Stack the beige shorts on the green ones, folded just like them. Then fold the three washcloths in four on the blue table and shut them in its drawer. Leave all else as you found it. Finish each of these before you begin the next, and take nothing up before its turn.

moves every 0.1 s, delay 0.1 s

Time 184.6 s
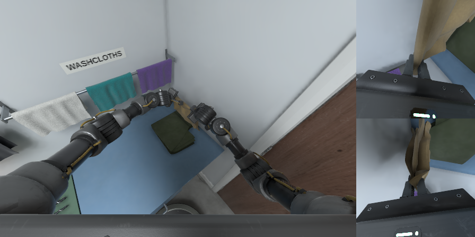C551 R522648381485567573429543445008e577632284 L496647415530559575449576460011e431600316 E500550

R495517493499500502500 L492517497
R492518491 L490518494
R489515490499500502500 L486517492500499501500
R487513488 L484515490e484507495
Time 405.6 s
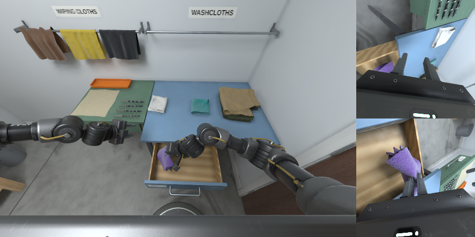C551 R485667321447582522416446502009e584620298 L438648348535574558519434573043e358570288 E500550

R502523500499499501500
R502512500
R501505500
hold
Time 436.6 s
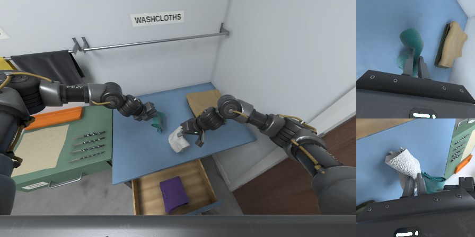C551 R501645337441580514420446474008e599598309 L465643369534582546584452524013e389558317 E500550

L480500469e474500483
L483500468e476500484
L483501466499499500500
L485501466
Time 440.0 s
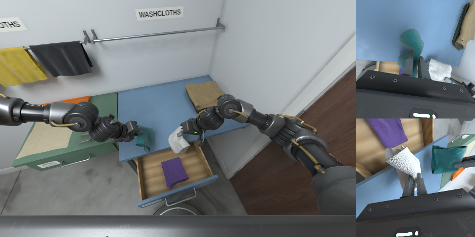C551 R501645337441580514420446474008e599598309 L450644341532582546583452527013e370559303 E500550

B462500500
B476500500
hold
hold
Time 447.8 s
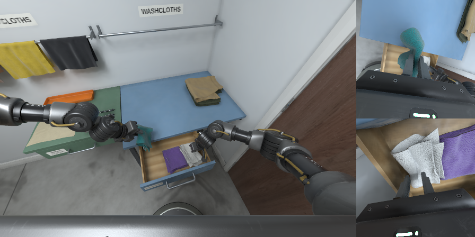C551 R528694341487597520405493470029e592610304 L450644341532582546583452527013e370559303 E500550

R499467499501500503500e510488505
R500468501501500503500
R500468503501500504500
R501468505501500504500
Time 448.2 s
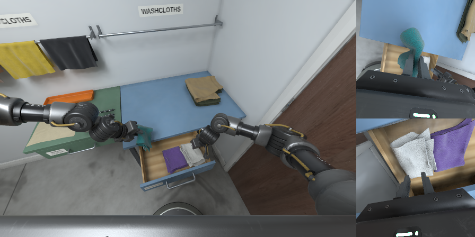C551 R528682341483596521405490469029e596606305 L450644341532582546583452527013e370559303 E500550

R502468507501500505500
R501471507501500505500
R501477506501501505500
R500485503
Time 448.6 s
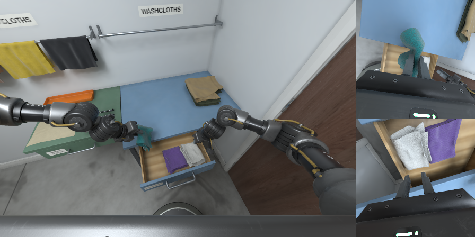C551 R528670343477595523406485469029e601601307 L450644341532582546583452527013e370559303 E500550

R501493501
hold
hold
hold
R500500500 L506500498
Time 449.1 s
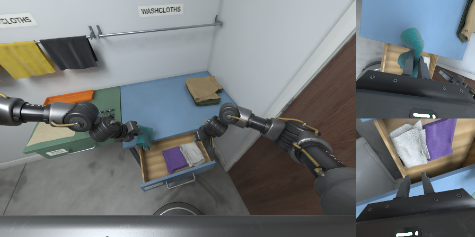C551 R528667344476594523406483470029e603599307 L450644341532582546583452527013e370559303 E500550

L512500495
L521500491
L526500489499500500500
L531501487
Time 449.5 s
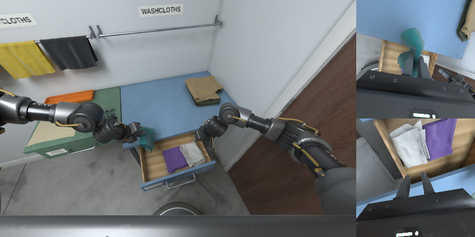C551 R528667344476594523406483470029e603599307 L456644338533582546583452527013e373559306 E500550

L531502488499501499500
L531503487
L530503488499500499500e534501521
L531504488498500499500e538499521
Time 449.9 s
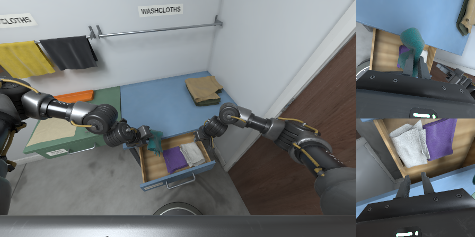C551 R528667344476594523406483470029e602599307 L467645334534583545583451527013e384560313 E500550

L530507491e538502518
L528513493498501500500e532510514
R500500500 L525519495e526518510
L520523496499501499500e517523504
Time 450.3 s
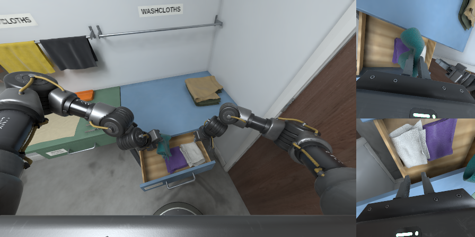C551 R528667344476594523406483470029e602599307 L478648330534584543583452527013e397562321 E500550

L517527497499501499500
L512530498
L510530499499500499500
L505531498499500499500
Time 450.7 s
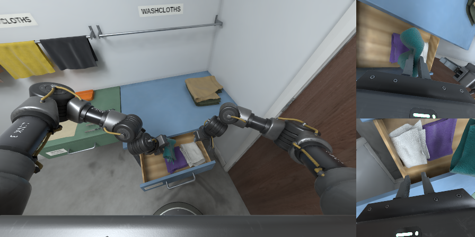C551 R528667344476594523406483470029e602599307 L484658330535584541583452527013e403571321 E500550

L502532498498501499500
L499532498e496524491
L498531498e496522491
L491528495499500500500e493517491
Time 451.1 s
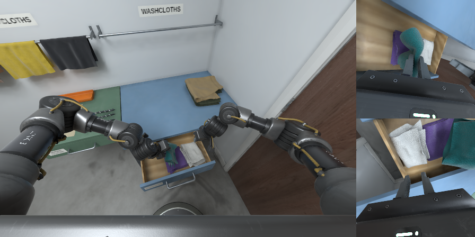C551 R528667344476594523406483470029e602599307 L485670329536584539583452527013e403581318 E500550

L484523493499500501500e488513490
L476518492498500503500
L472514491498500505500
L469513490496500507500
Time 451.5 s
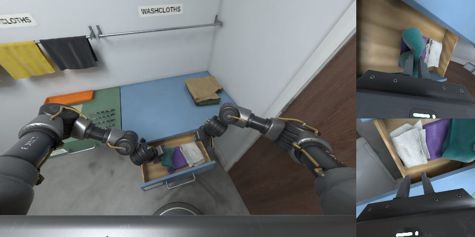C551 R528667344476594523406483470029e602599307 L479679327534586538585454527013e399587315 E500550

L469513489495500509500
L470516490495500512500
L472520491495500515500
L475523492495500516500
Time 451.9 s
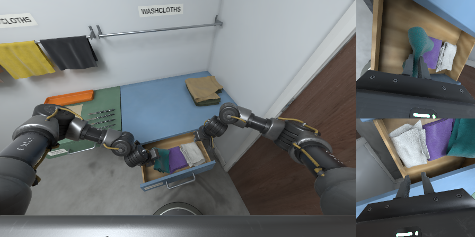C551 R528667344476594523406483470029e602599307 L467685323524591533590466529013e396586314 E500550

L478526493495500515500
L482529494495500513500e518519499
L486530495496500512500e517522497
L491525497497500509500
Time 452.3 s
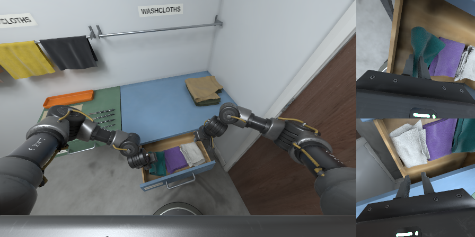C551 R528667344476594523406483470029e602599307 L459695321507596527594484530013e402589315 E500550

L495519498498500507500
L498511499
hold
hold
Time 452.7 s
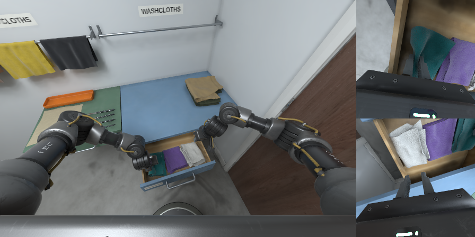C551 R528667344476594523406483470029e602599307 L457701320500597525595493530013e407595314 E500550

hold
hold
L500500500500500501500
L501500501500500501510
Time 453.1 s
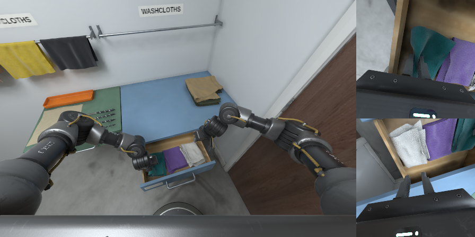C551 R528667344476594523406483470029e602599307 L458701320500597525595492530013e408595314 E500550

L501500501500500500503
L501500500500500500515
L501500500
L501496500500500501520
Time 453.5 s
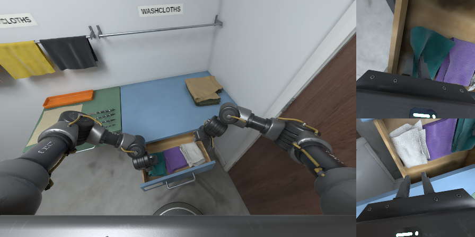C551 R528667344476594523406483470029e602599307 L458701320500597525595493530017e408595314 E500550

L502489500
L503480499
L503474497501500500500
L502471497502500499500
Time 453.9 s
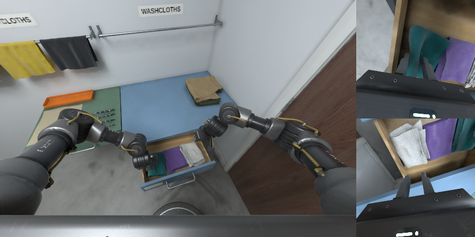C551 R528667344476594523406483470029e602599307 L459696320499597525595493530033e408594315 E500550

L502470497503500499500
L503470497503499498500e500483507
L505471496504499498500e503484508
L508472494504499497500e507485508
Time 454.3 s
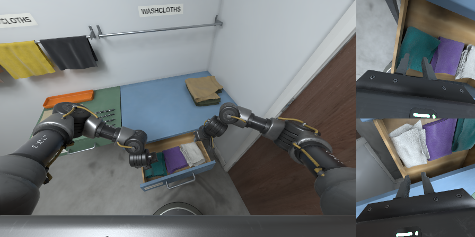C551 R528667344476594523406483470029e602599307 L460685319501596529595490531033e407588318 E500550

L511474490505500497500
L513476488505500497500
L515477486505500496500
L515480488504499496500
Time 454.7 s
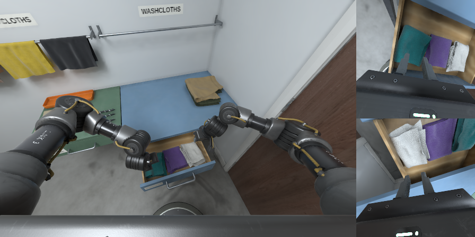C551 R528667344476594523406483470029e602599307 L464675315505594535594484530033e411583321 E500550

L512485490503499497500e529489509
L508491493
L504495497501500500500
hold
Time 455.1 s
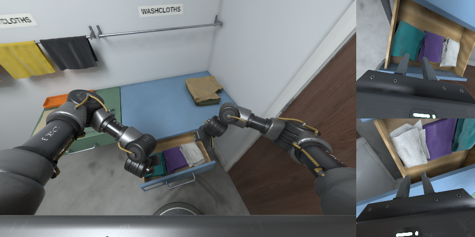C551 R528667344476594523406483470029e602599307 L468670311508592538593479530033e421580324 E500550

hold
hold
hold
L500500499
hold
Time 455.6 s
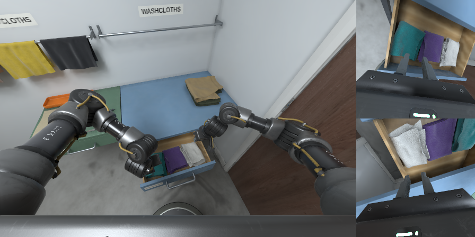C551 R528667344476594523406483470029e602599307 L468670311508592538593479530033e422580324 E500550

hold
L500500499
hold
hold
hold
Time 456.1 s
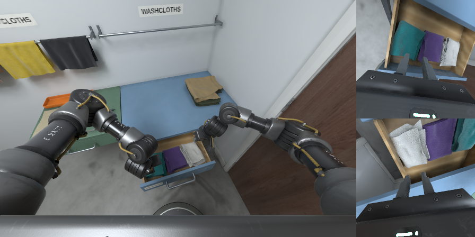C551 R528667344476594523406483470029e602599307 L468670311508592538593479530033e423580324 E500550

R501500492500500501500 L497500501500500499503
R502500483501500503500 L494499502499500499506
R503501470502501504500 L489498503498501499500
R503502462503501505500 L487497504498501498505
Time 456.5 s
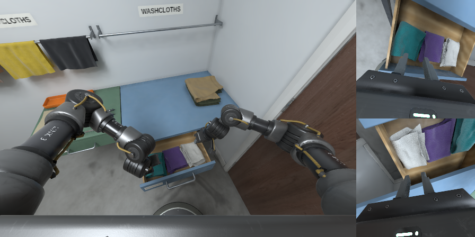C551 R529667340474593524406481470029e604600305 L467670311509592538593479530039e420580323 E500550

R503503457503501505500e522511477 L484497504497501498500
R502504456503501504500 L483497505497501498505
R500505457502500503500 L483497505497501498500
R499507456501500503500 L482498506497501498504
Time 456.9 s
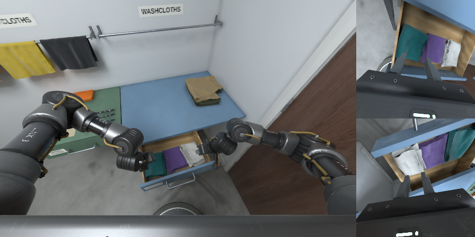C551 R530669324469591528407477471029e612604297 L461669313511593534593478530049e406578321 E500550

R499508457501500502500 L483498505496501498500
R498509457 L484497505496501499504
R497512458502500500500 L484497505497501499500
R497515458502500499500 L484497506497501499505
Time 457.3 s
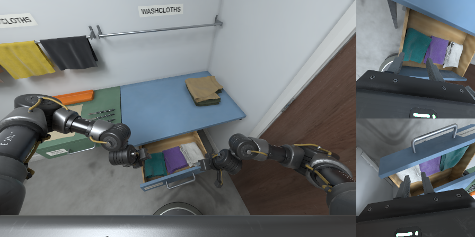C551 R529672308467590529408476470029e615610289 L455668315513595530593478529057e392577315 E500550

R495519460502500499500 L483497506497501499500
R491521465503500499500 L483497505497501499507
R486527473503501498500e497530457 L481497506496501499500
R482531481503501496500e493529457 L480497506496500499505
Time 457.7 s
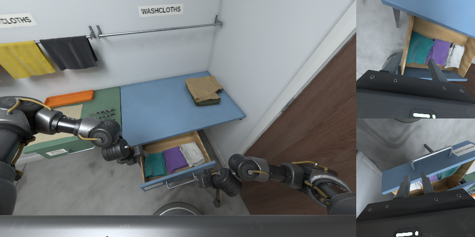C551 R527679294468589532407478470029e616620277 L448667317515596526593478529069e383574310 E500550

R480535489503500495500e487524470 L479496507496500499500
R481537492503500494500e482517489 L480497506496501500504
R483538495503500494500e475511510 L482498506496501500500
R484537496503500494500e469508520 L484498506497501500500
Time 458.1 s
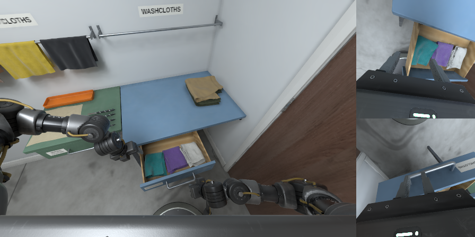C551 R519692289475590535406485470029e611629265 L441666320515597520593479529078e375571305 E500550

R488533498502500494500e471507517 L487498505498500500500
R490525498501500495500e476506510 L490498503498500500500
R494515499e486504504
Re494502501 L498499500499500501503
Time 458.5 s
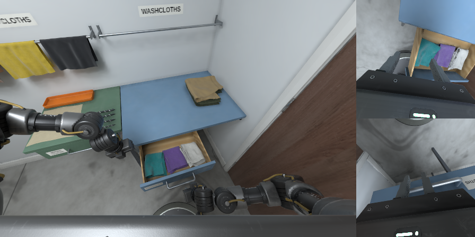C551 R515704287482591536405493470029e601633271 L436665321516597517593480530078e371569302 E500550

hold
hold
hold
hold
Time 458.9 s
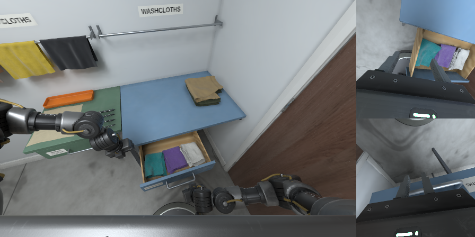C551 R514705287482591536405493470029e599633271 L436665321515597517593481530081e371568302 E500550

hold
R498500505
R497500511
R495500514
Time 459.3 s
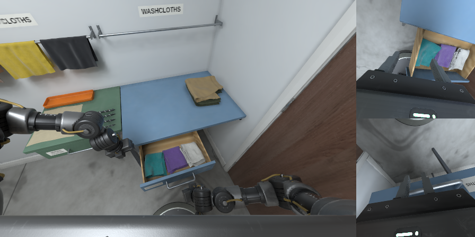C551 R514705288482591537405493470029e599633271 L436665322515597517593481530081e371568303 E500550

R496500513
R496500512
R496499513
R495500515
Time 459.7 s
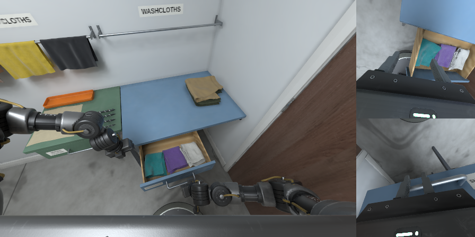C551 R513705293482591536405493469029e598635268 L436665322515597517593481530081e371568303 E500550

R494499519
R493499522
R492499525
R491499526
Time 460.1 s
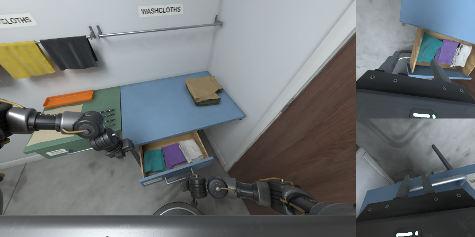C551 R511705300482591536405493469029e595636267 L436665322515597517593481530081e371568303 E500550

R491499527
R492499526
R492499526
R492499526
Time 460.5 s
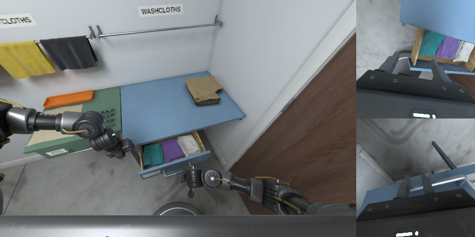C551 R508705310482591536405493469029e590638268 L436665322515597517593481530081e371568303 E500550

R491499527e486498513
R491498526
R491498526
R492498526
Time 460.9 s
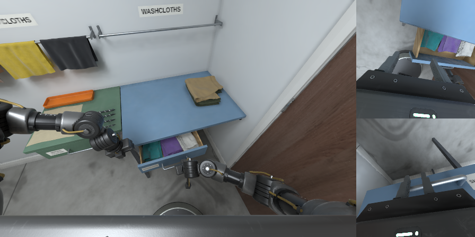C551 R504705319482591536405493470029e584638271 L436665322515597517593481530081e371568303 E500550

R492499526
R492499526
R492499526
R492499525
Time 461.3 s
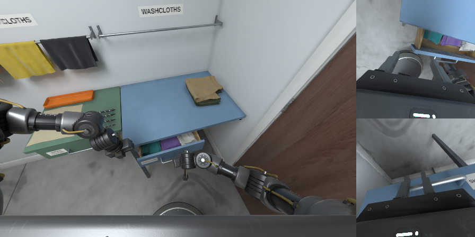C551 R501705329482591536405493470029e579637276 L436665322515597517593481530081e371568303 E500550

R492499525
R493499523
R493499521
R494499519
